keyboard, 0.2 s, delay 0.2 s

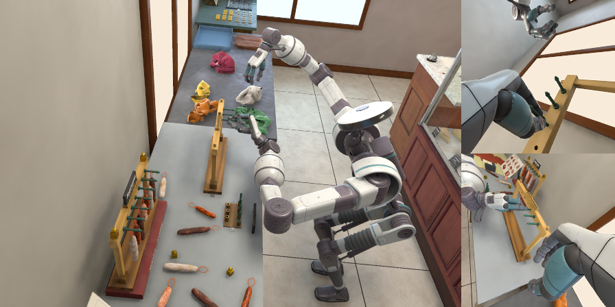R 215 987 1913, 0 100 0, -74 0 -68, 37, tips 22 29 153, 30 87 155, 6 86 154. L 88 1070 1606, -99 -4 16, -13 76 -63, 0, tips 22 -47 153, 24 -70 156, 9 -56 79. Base. Camera 1332, 5 62 78, 100 -8 0

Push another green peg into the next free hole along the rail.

L> a2 thumb 0 -2 -1 index 1 3 -2
